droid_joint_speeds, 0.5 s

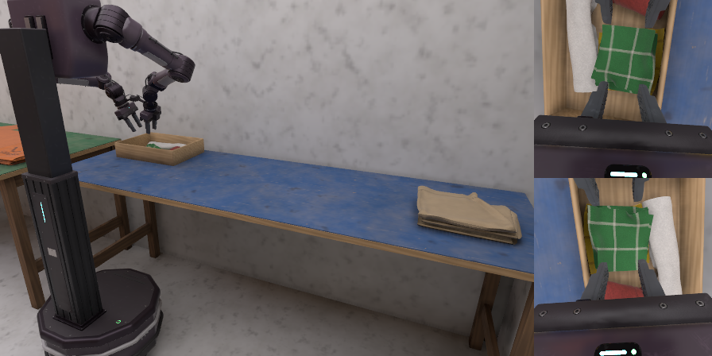R joints 56 22 -87 84 -48 -30 40, 489 37 162, 26 31 -91, 96 1 28, 40. L joints 29 43 -50 95 -55 -32 16, 487 133 162, 28 -30 -91, -96 -1 -29, 41. Torso joints 937. Base. Camera -943 -1270 576, 85 39 -35, 41 -91 0

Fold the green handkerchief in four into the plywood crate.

[0.02, 0.00, 0.03, 0.00, -0.04, 0.01, 0.02, 0.63, 0.04, -0.01, 0.02, -0.01, -0.07, 0.01, 0.04, 0.63, 0.000, 0.000, 0.000, 0.000]
